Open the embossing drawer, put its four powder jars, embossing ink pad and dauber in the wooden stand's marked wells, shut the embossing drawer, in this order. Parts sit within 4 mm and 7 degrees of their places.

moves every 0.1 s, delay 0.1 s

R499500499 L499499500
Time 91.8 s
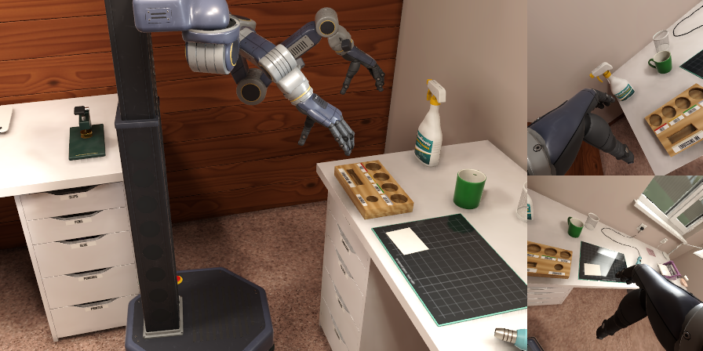C532 R539678567503600501596498473096t515488623i521606624m504606625r487607622l472604602e483633641 L576683661502600496402501482096t515512623i521394624m504394625r487393622l472396602e493684669

B499498500
B497491501
B493482503
B489473505
L498498494 B486465506
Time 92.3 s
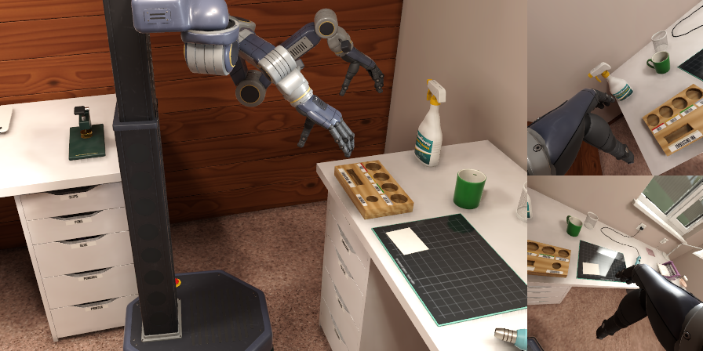C532 R538678563502600501596498473096t515488623i521606624m504606625r487607622l472604602e482633637 L575683658501600496402501481096t515512623i521394624m504394625r487393622l472396602e492684666

B483458507
B481452508
B479447509
B478442510
B476439510
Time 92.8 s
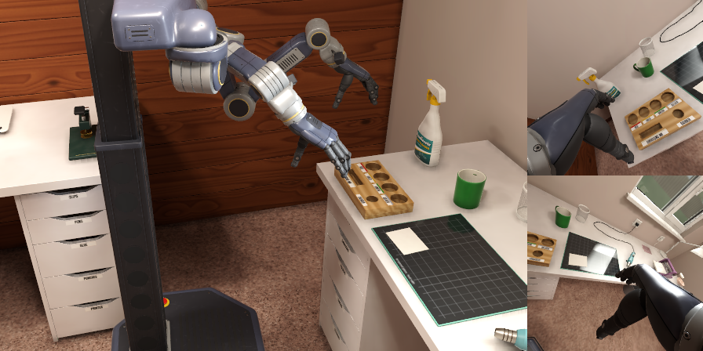C532 R533678539502600501597498476096t515488623i521606624m504606625r487607622l472604602e476633613 L567683634502600496402501478096t515512623i521394624m504394625r487393622l472396602e485684642

B475436510
B475436511
B476436511
B476438510
B477441510
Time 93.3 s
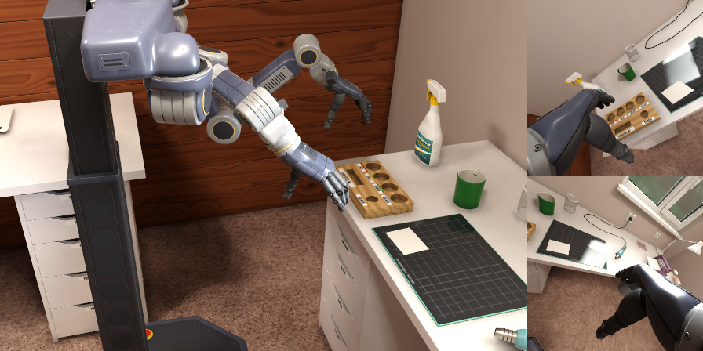C532 R527678506502600502598498480096t515488623i521606624m504606625r487607622l472604602e467633579 L557683603502600497403501474096t515512623i521394624m504394625r487393622l472396602e475684608

B478445509
B480450508
B483457507
R499499502 B486464507
B489472505
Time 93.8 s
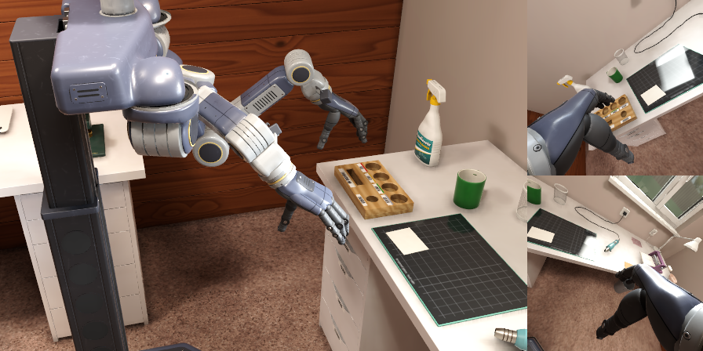C532 R524678479502600502599498483096t515488623i521606624m504606625r487607622l472604602e461633549 L551683577502600497404501471096t515512623i521394624m504394625r487393622l472396602e468684579

B492480503
B495488502
hold
hold
hold
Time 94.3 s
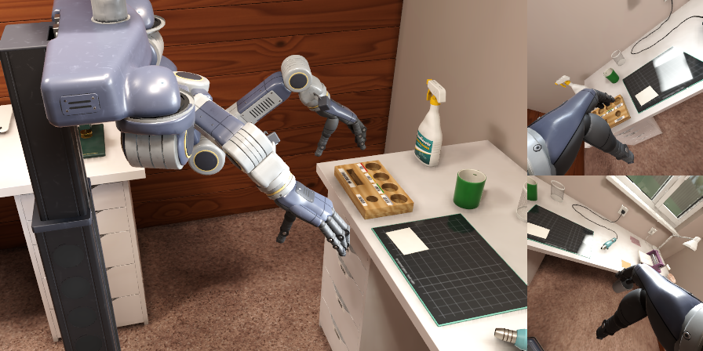C532 R523678472502600502599498484096t515488623i521606624m504606625r487607622l472604602e459633539 L549683570502600497405501470096t515512623i521394624m504394625r487393622l472396602e466684569

hold
hold
hold
Lt502499500i500498499
Lt521490502i503489495m500493499r500498500
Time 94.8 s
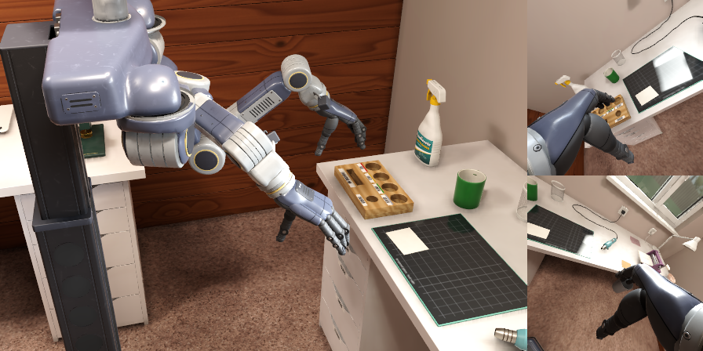C532 R523678473502600502599498484096t515488623i521606624m504606625r487607622l472604602e459633540 L549683571502600497405501470096t515512623i521394624m504394625r487393622l472396602e466684569

Lt548456496i507477487m500479495r498488496l497497498
Lt555424477i511464474m501461484r494476489l491493495
Lt534414463i511467472m502463480r491467478l486486488
Lt509438467m502472479r492471476l483483482
Lt494468481m501486485l487487485
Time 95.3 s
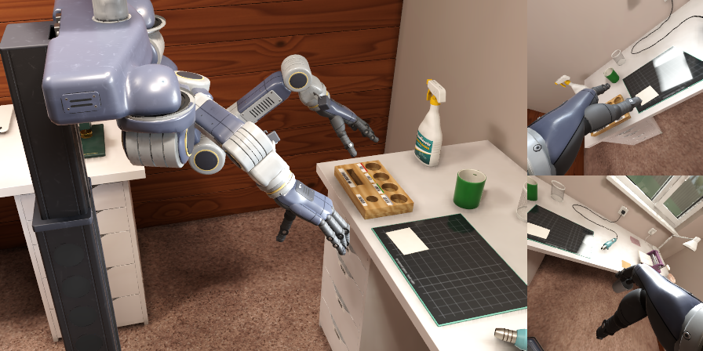C532 R523678473502600502599498484096t515488623i521606624m504606625r487607622l472604602e459633540 L549683571502600497405501470061t576433599i533360600m505353609r480364607l462387596e466684569

Lt493489494m500493492r498493491l492494491
Ll496496494
L497506503501499499500t499498499i499505506m500510511r500506506l499502502
L493523512502498497500i498511511m500514515r501513514l501506506
L488538520502498496500m500514514r502514515
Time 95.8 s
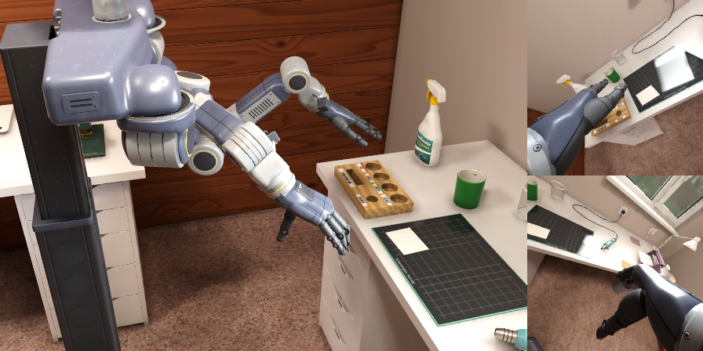C532 R523678473502600502599498484096t515488623i521606624m504606625r487607622l472604602e459633540 L549685572503600498405502469045t568413588i534358598m506348604r477355597l451379586e465685569

L486543523502497495500i499506505m500507506r501507507l502508507
L487543523503497494500i500503502m500504503r501504504l501503502
L487543523503497494500i501497496r500502501l501503502
L487543522503497495500i501496496
L488543522503497495500i500496496
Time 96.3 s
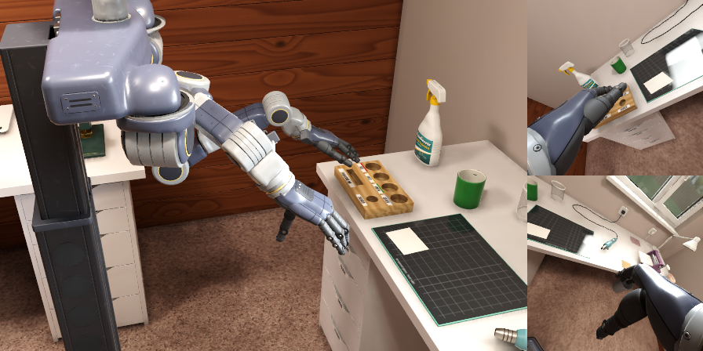C532 R523678473502600502599498484096t515488623i521606624m504606625r487607622l472604602e459633540 L543709585512599502407513465032t569412587i532370610m506359614r479367609l454388594e442692569

L488543522504497495500i500496496
L487543522504497495500
L487542522503497494500i501496496
L488542523503497494500
L488543522503497494500
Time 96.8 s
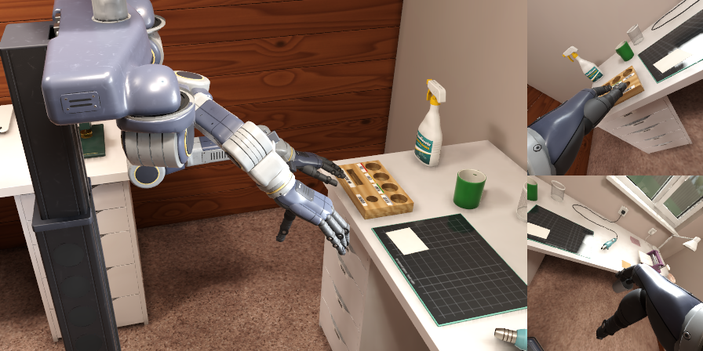C532 R523678473502600502599498484096t515488623i521606624m504606625r487607622l472604602e459633540 L537730596520598508411522461033t569412587i532368609m506360614r479368609l454389595e427693567

L488543522503497495500i501492492m500502502r500502502l500501501
L489535518503498496500i501494493m500503503r500503503l501502502
L494518510501499497500t499500499i500496496m500505504r501505503l501503503
L498504502t499499499i500500499m500506504r501505503l501504503
Lm500505503r501505503
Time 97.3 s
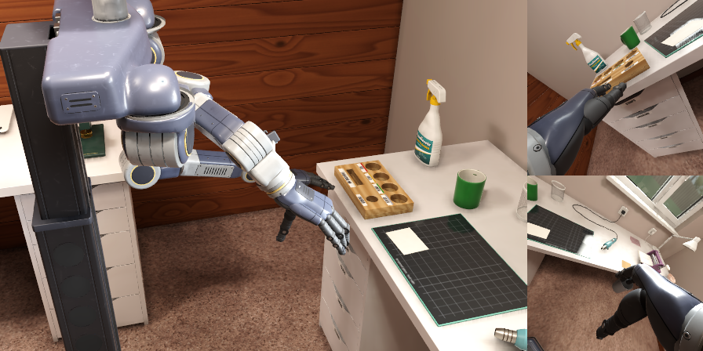C532 R523678473502600502599498484096t515488623i521606624m504606625r487607622l472604602e459633540 L532750607528595513414531459032t568412587i533365606m506363618r479372612l455391597e423692565

Lt501501500i500502501m500495496r499495497l499497497
Li500501500l499496497
Li500500499r499494496
L500498500i500498498
hold
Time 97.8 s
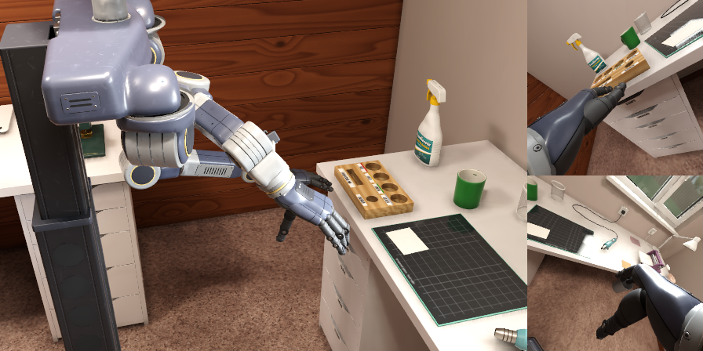C532 R523678473502600502599498484096t515488623i521606624m504606625r487607622l472604602e459633540 L532749607528595513414531459032t568412586i532371611m506360615r479368610l454389595e423692565

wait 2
R499500499
R499503499e500503500 L499502499e500503500
R499508499e500508500 L499507499e500508500
R499512499e501512500 L499512499e500513500
R499516499e501516500 L500515499e500517500
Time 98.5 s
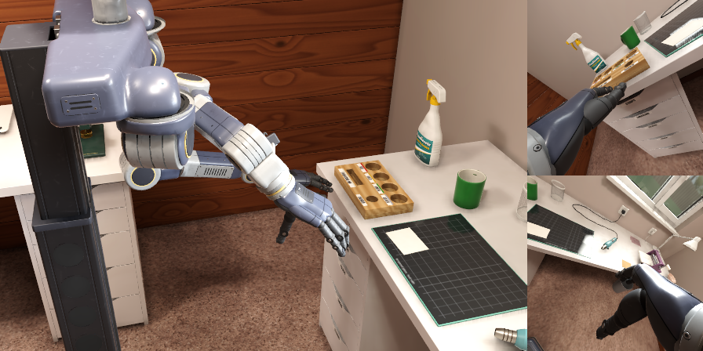C532 R523680473502600502599498484096t515488623i521606624m504606625r487607622l472604602e459634540 L532751607528595513414531459032t569412586i532371612m506360614r479368610l454389595e423694565

R499519499e500520500 L500519499e500520500
R499523499e499523500 L500523499e501521500
R499527499e498525499 L499526500e502521500
R500524499e499523499 L499523500e501521500
R500520500e501521500 L499520499e500521501
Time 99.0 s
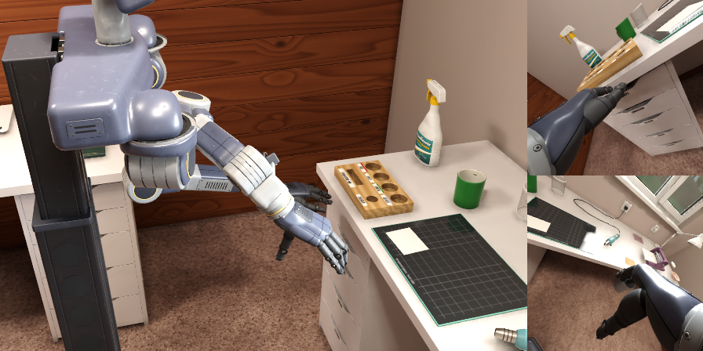C532 R523691473502600502599498484096t515488623i521606624m504606625r487607622l472604602e459645539 L532763607528595513414531458032t569412586i532371612m506360614r479368610l454389595e424704565

R499521500e500521500 L500520499e500521501
R499520499e500520500 L500519499e500521500
R499520499e501520500 L499519500e500521500
R499521499e501521500 L499520500e500521500
R499522499e500522500 L499522499e501521500
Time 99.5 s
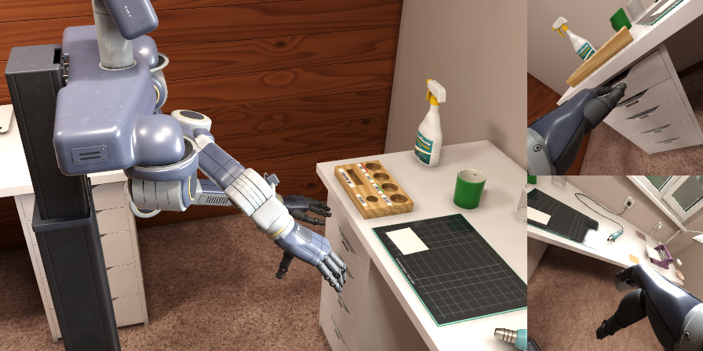C532 R523703473502600502599498484096t515488623i521606624m504606625r487607622l472604602e459657539 L532774607528595513414531458032t569412586i532372612m506360614r479368610l454389595e424716565

R499520499e500521500 L500520499e501521500
R499520499e500521500 L500520499e501521500
R499520499e501520500 L500519499e500521500
R499521499e500521500 L499520500e500521500
R499520499e500520500 L499519500e500521500
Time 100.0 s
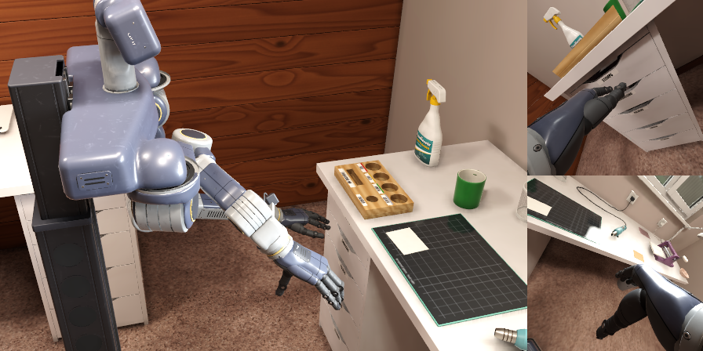C532 R523714473502600502599498484096t515488623i521606624m504606625r487607622l472604602e459669539 L532786607528595513414531458032t569412586i532372612m506360614r479368610l454389595e424727565

R499520499e500521500 L499520500e500521500
R500520499e500521500 L500520499e500521500
R500521499e500521500 L500521499e500521500
R499521500e500520500 L500520500e500521500
R499520500e500520500 L499519500e500521500
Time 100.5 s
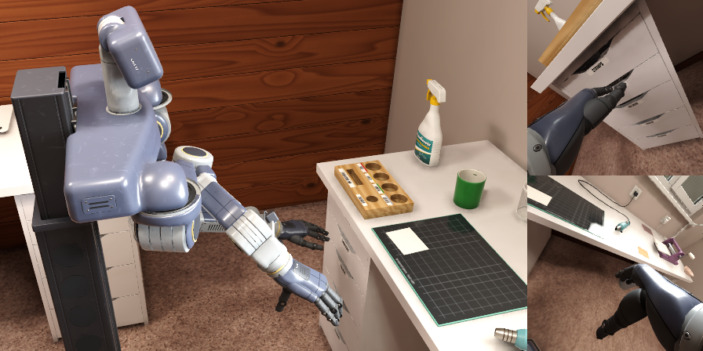C532 R523726473502600502599498484096t515488623i521606624m504606625r487607622l472604602e459680539 L532797607528595513414531459032t569412586i532372612m506360614r479368610l454389595e424738565

R499519499e501521500 L499519499e500521500
R499521499e501521500 L499521499e500521500
R499521499e500521500 L500521500e501521500
R500521500e500521500 L500520500e501521500
R500520499e501521500 L500518499e500521500
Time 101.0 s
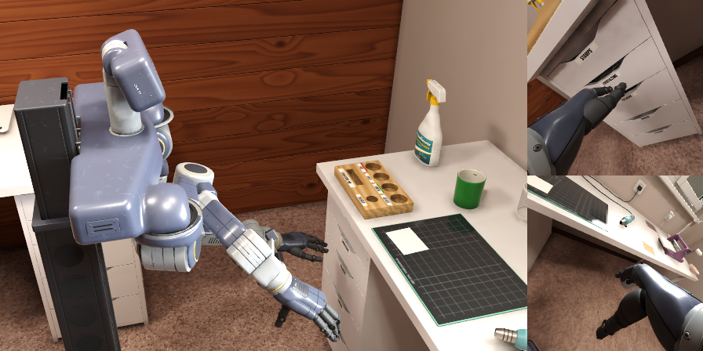C532 R523737473502600502599498484096t515488623i521606624m504606625r487607622l472604602e459691539 L532809607528595513414531459032t569412586i532372612m506360614r479368610l454389595e424750565

R499517499e502519500 L499516499e499521500
R499513499e502515501 L499513500e499519500
R499508499e501510501 L499509499e500513500
R499504499 Le500505500
L500500500
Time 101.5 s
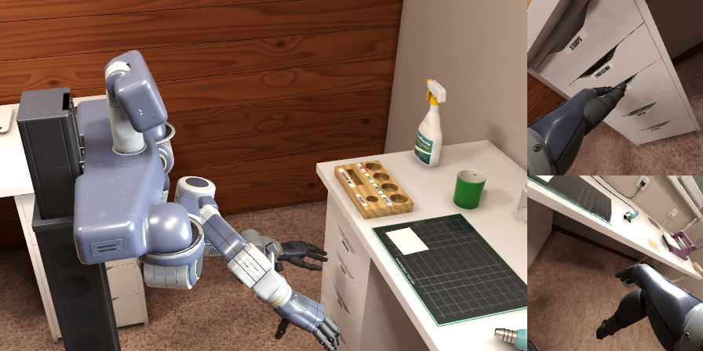C532 R523746473502600502599498484096t515488623i521606624m504606625r487607622l472604602e459700540 L532817607528595513414531459032t569412586i532372612m506360614r479368610l454389595e423760565

hold
hold
L506492499503501493500
L512483499505502486500
L514480499505503484500
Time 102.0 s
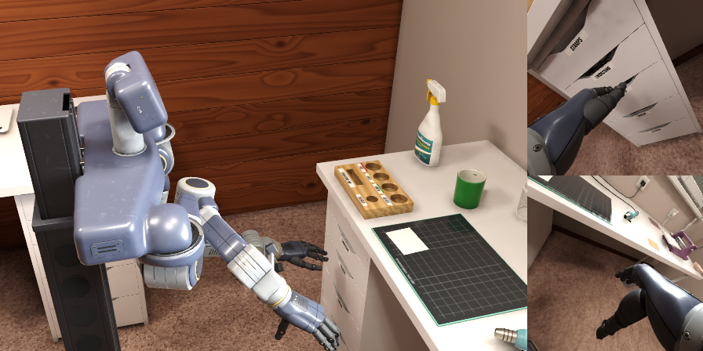C532 R523746473502600502599498484096t515488623i521606624m504606625r487607622l472604602e459701540 L534816607532594515415535460032t569412586i532372612m506360614r479368610l454389595e423760565

L514481499505503485500
L510487497504503489500
L507492498503502492500e504501493
L506493499502501493500e505501493
L506491500502501493500e505500495
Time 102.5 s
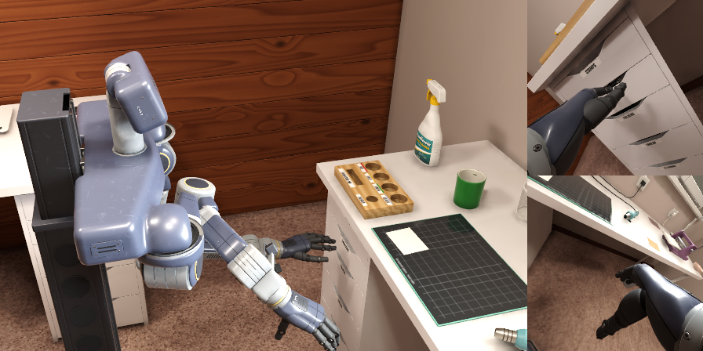C532 R523746473502600502599498484096t515488623i521606624m504606625r487607622l472604602e459701540 L540807606552583518423555467032t569412586i532372612m506360614r479368610l454389595e423760564

L507490500502501493500
L507493499503502492500
L510495499505503488500
L510506500506502486500
L506526502507501488500
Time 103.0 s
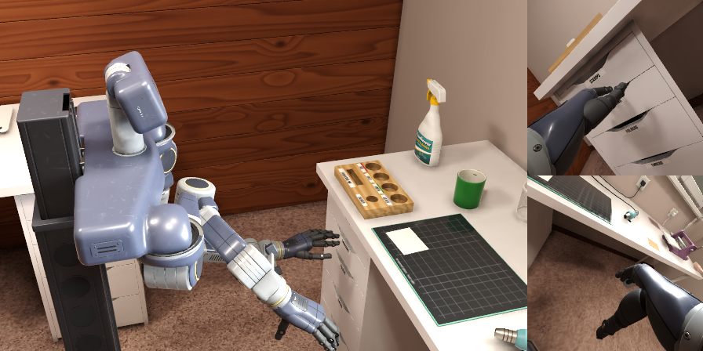C532 R523746473502600502599498484096t515488623i521606624m504606625r487607622l472604602e459701540 L545803606566573521432569473032t569412586i532372612m506360614r479368610l454389595e425760564

L502533502507500492500
L500519503504499496500
hold
hold
hold
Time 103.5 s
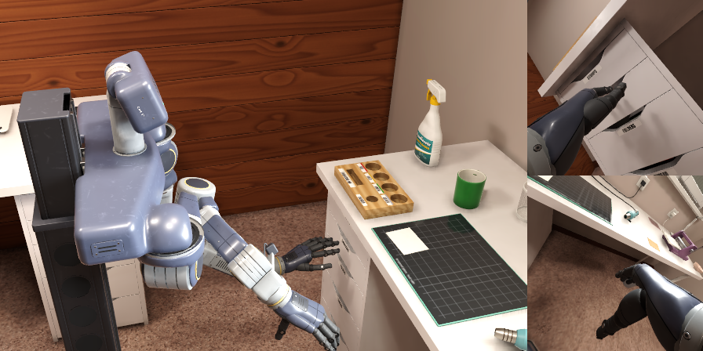C532 R523746473502600502599498484096t515488623i521606624m504606625r487607622l472604602e459701540 L548813607574561526442579480032t569412586i532372612m506360614r479368610l454389595e432760574

hold
L513503506500501500500e516497519
L527505512e533494532
L529503512
L523501506
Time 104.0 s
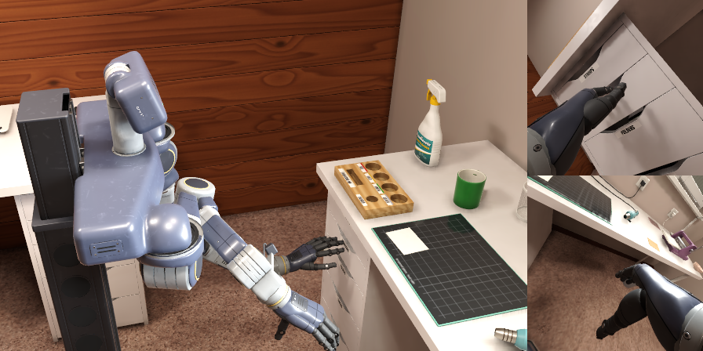C532 R523746473502600502599498484096t515488623i521606624m504606625r487607622l472604602e459701540 L553814610575561526442579480032t569412586i532372612m506360614r479368610l454389595e439759581

L517500503i500498498
L515502503500500501500i502491490m500508505r501505503l501505504
L512503503m500510506r503520510l502507504
L510503502m500511507r501508505l502507504
L506503501i501493492m500513507r500499499l502508504
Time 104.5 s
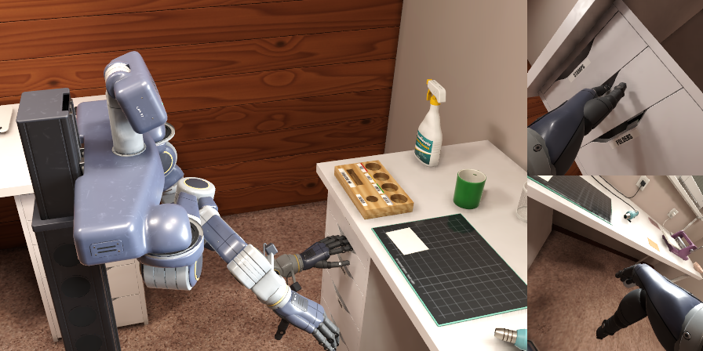C532 R523746473502600502599498484096t515488623i521606624m504606625r487607622l472604602e459701540 L563814612576560526443580481032t569412586i533364605m506366618r479370611l455393598e452755586

L504504500i501493492m500505503r500501502l502505503
L504503500t499499500i500496496m500502501r501507504l501503502
L503502500t498498500i500501500m500508504r501512507l502505503
L503501500t496497499i499505504m500516507r502516509l504508505
L503501500t495497499i499505504m500517507r502517509l504508504
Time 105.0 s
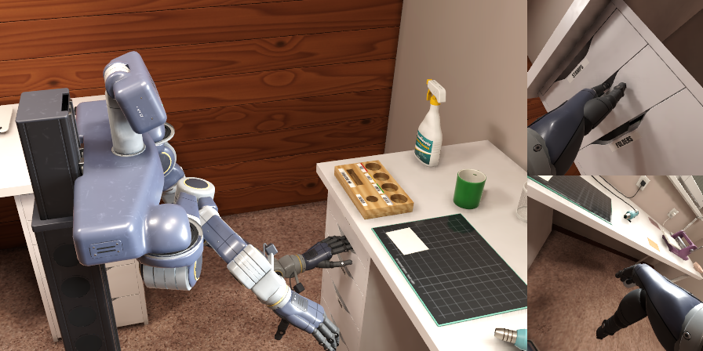C532 R523746473502600502599498484096t515488623i521606624m504606625r487607622l472604602e459701540 L564814613576559528444581480030t568412586i533363604m506371621r480372612l455397600e454755585

L503502500t497498499i498512508m500518507l505510504
Lt496498499i497512507m499518506r501515507l505510504
L502505499t497498499i497511506m499517505r501515506l506510504
L501507499t497498499i498509504m498515504r501513505l506510503
L501508498t507505502i499507503m499496498r500505502l500496499
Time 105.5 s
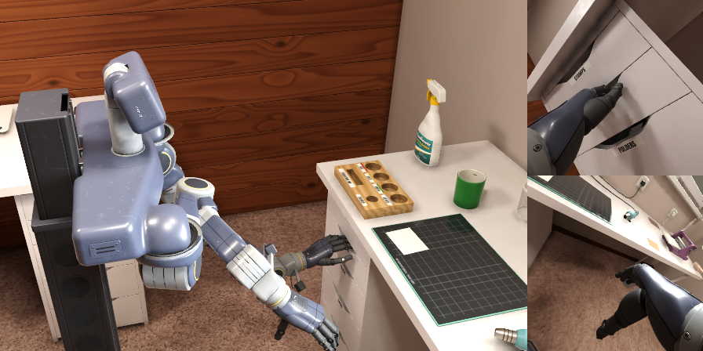C532 R523746473503600502599498484096t515488623i521606624m504606625r487607622l472604602e459701540 L565812613576558529445582481010t562408585i530381616m506384627r481382618l458408605e453755585

L500508498t507505502m499493498r500505502l499492497
L500507499m500493498r501506502l497488496
L501504499t503502501i500506502m500496499r501509503l497489496
L500504499m500499499r502511504l497489496
L499504499i501508503m500502500r502513505l497488495
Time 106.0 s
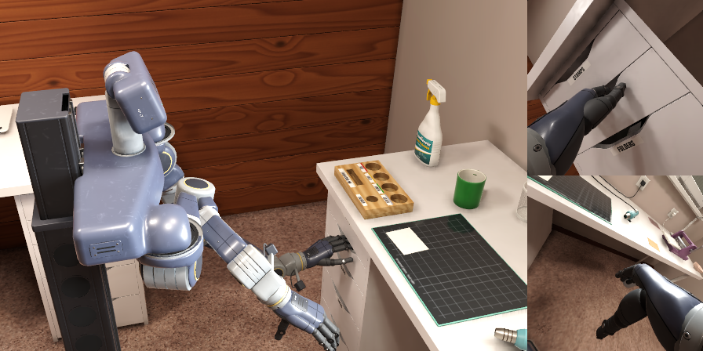C532 R523746473502600502599498484096t515488623i521606624m504606625r487607622l472604602e459701540 L565812613576559528444581480017t568412586i529383617m505378625r480381617l460410605e452755585

L498504499i501509504r502514505l496487495
L497504499i501510504r502516506l497487495
L496504498i500511504r502517506l497488495
L495504498i500512504r502518507l498488495
L494505497i499513505r501519507
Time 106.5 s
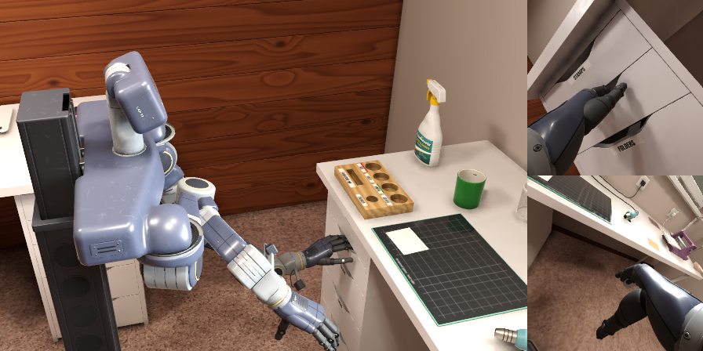C532 R523746473502600502599498484096t515488623i521606624m504606625r487607622l472604602e459701540 L564812613575560527444580479016t569413587i530383617m506381625r481381617l458406604e451756585

L493505497m500499500r501520507
L493506497i499514505r501522507
L492506497i499514505r501523507
L491506496i499515505r501524507
L491507496m499498499r501524507l500493496
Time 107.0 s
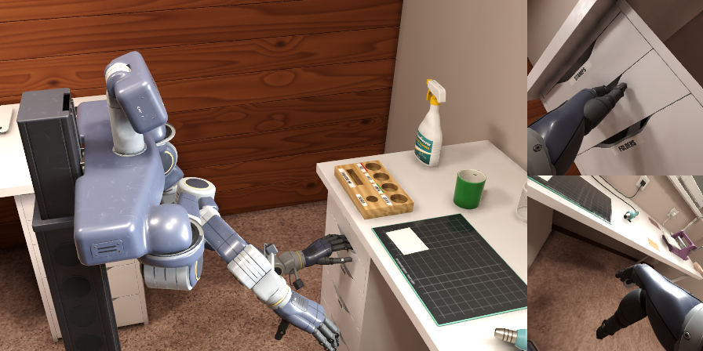C532 R523746473502600502599498484096t515488623i521606624m504606625r487607622l472604602e459701540 L564811613575560527443580480015t569413587i530384617m506381626r482382618l457402603e449756585

L490508496i498515505r501524506l501499500
L489509496m500495498r502524506l502507503
L488509495m500494497r502524506l501508504
L487509495i499514504m500493497r502524506
L486509494m500493497r502525506l501504502
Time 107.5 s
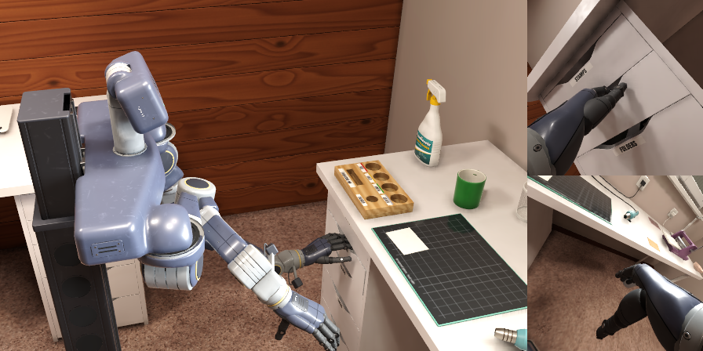C532 R523746473502600502599498484096t515488623i521606624m504606625r487607622l472604602e459701540 L563811613575561526443580481012t569413587i530387618m505384628r481385619l458401602e448757585

L485509494i499514504m500492496
L485509494m500492496l501503501
L485509494m500492496r502524505l501503501
L485508494
L486508495
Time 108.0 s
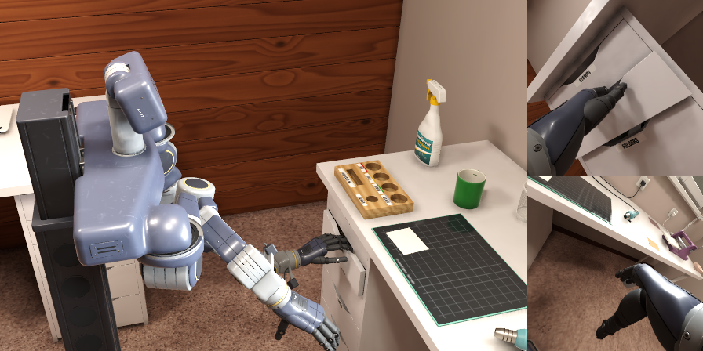C532 R523746473502600502599498484096t515488623i521606624m504606625r487607622l472604602e459701540 L559810612575560527443580481012t569413587i530390620m505381626r481388620l458404604e443758583

L490509496i499509502
Li498507502m501500500r502519504
Li498506501m500504502r502518504l501499500
Li498505501m500505502r502517504
Li499504501m500504502l501498500
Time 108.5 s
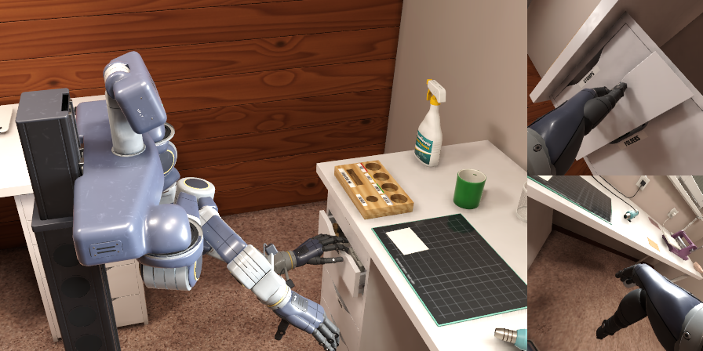C532 R523746473502600502599498484096t515488623i521606624m504606625r487607622l472604602e459701539 L557810611576559528444581481013t569413587i530392620m506376624r481391621l458406604e440759582

Li499503501r502516504
Li499503501l501498500e500501492
Li499502501r502516504e501502488
Ll501498499e501502489
Li499502501r501516504
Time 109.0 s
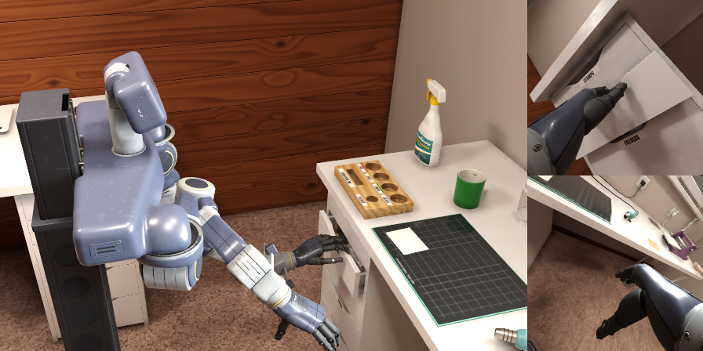C532 R523746473502600502599498484096t515488623i521606624m504606625r487607622l472604602e459701540 L556810611576559528444580481012t569413587i530391620m506380625r482389621l458405604e440759579

Li499502501r501515504e502500491
Li499501501
Li499501500r501515503l501498500e502500490
hold
Li500501500r501515503l502498500e503501490
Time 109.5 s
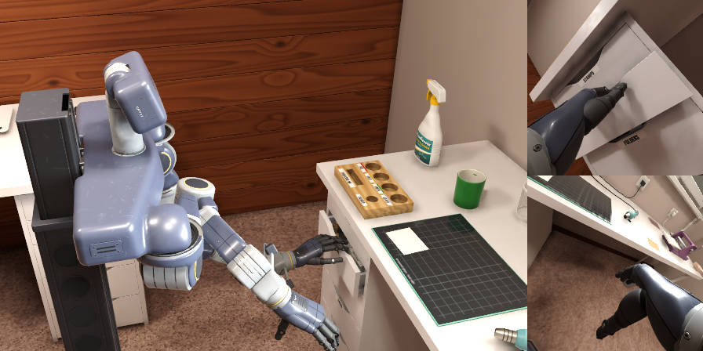C532 R523746473502600502599498484096t515488623i521606624m504606625r487607622l472604602e459701540 L556810611576559527444580481013t569413587i529389620m506380625r481388621l458404603e442760574

Lr502515504l502499500
Le503500491
Le504499490
Li500501500
Le504499492
